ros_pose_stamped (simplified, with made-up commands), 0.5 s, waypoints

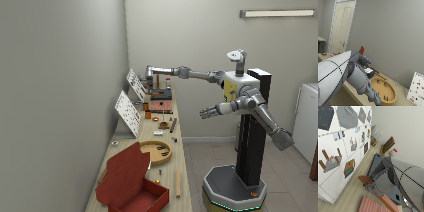R 665 -653 94, 0 0 -100, -24 -97 0, 6, tips 16 36 134, 17 66 135, 7 48 68, -11 47 60. L 479 432 309, 70 -51 -50, -69 -67 -28, 104, tips 9 10 133, 25 -112 135, 6 -113 135, -11 -113 131. Base. Camera 1037 1835 948, -17 -91 -37, -98 19 -2
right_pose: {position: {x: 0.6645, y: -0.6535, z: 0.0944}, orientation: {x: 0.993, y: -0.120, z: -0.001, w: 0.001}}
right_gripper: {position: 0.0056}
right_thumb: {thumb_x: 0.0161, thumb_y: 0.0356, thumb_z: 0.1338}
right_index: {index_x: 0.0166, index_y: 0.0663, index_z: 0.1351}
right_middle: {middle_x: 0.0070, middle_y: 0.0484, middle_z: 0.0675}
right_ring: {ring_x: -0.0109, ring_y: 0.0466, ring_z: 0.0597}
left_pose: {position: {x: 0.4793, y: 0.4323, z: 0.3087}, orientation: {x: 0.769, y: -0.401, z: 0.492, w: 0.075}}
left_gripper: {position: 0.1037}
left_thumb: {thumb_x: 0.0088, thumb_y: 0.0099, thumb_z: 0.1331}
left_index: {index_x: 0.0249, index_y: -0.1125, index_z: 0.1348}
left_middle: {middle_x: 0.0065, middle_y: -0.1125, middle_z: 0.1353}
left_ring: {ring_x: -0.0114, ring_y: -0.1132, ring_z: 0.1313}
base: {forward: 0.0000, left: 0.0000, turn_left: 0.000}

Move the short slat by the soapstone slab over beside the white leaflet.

right_pose: {position: {x: 0.6767, y: -0.5958, z: 0.1352}, orientation: {x: 0.999, y: -0.040, z: -0.005, w: 0.001}}
right_gripper: {position: 0.0000}
right_thumb: {thumb_x: 0.0221, thumb_y: 0.0566, thumb_z: 0.1258}
right_index: {index_x: 0.0198, index_y: 0.0464, index_z: 0.1271}
right_middle: {middle_x: 0.0069, middle_y: 0.0484, middle_z: 0.0675}
right_ring: {ring_x: -0.0109, ring_y: 0.0458, ring_z: 0.0604}
left_pose: {position: {x: 0.4791, y: 0.4326, z: 0.3088}, orientation: {x: 0.769, y: -0.401, z: 0.492, w: 0.075}}
